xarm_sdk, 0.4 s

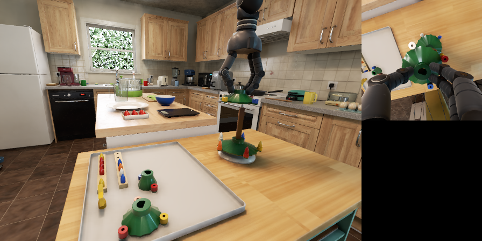R 658 -296 281, 0 0 -100, -61 -79 0, 34, tips 0 -29 176, 15 27 177, -15 27 178. Base. Camera 370 261 318, 69 -67 -26, -69 -72 3
arm.set_servo_cartesian([658.5, -295.9, 281.1, 180.0, 0.2, -37.9])
arm.set_gripper_position(189)
arm.move_thumb(0.0, -29.2, 176.1)
arm.move_index(15.2, 27.2, 177.5)
arm.move_middle(-15.2, 27.1, 177.8)
base.move(0.0, 0.0, 0.0)

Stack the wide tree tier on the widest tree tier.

arm.set_servo_cartesian([663.0, -332.9, 279.6, 179.7, 0.0, -24.2])
arm.set_gripper_position(107)
arm.move_thumb(0.0, -9.9, 169.4)
arm.move_index(15.2, 14.4, 173.7)
arm.move_middle(-15.2, 12.3, 172.8)
